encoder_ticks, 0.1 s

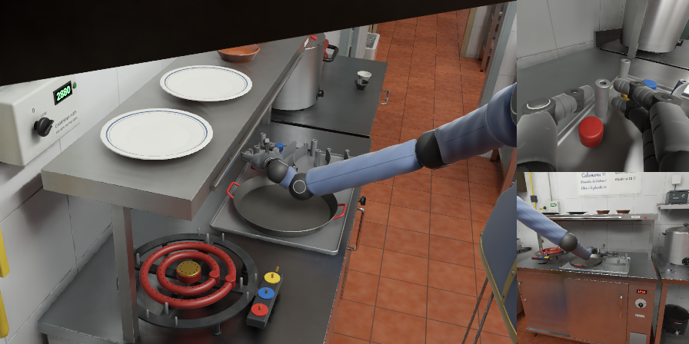R joints 8 52 -27 70 46 -53 149, 704 -989 52, 33 -91 -25, -94 -34 0, 28, tips 0 -26 176, 15 25 178, -15 25 178. Torso joints 938. Base. Camera 579 856 1070, 5 -86 -51, -99 -10 5
2143,2644,1744,2843,2570,1440,3741,28,0,-26,176,15,25,178,-15,25,178,938,0,0,2048

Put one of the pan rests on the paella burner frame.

2143,2644,1743,2843,2570,1440,3741,19,0,-22,176,15,20,178,-15,20,178,938,0,0,2048
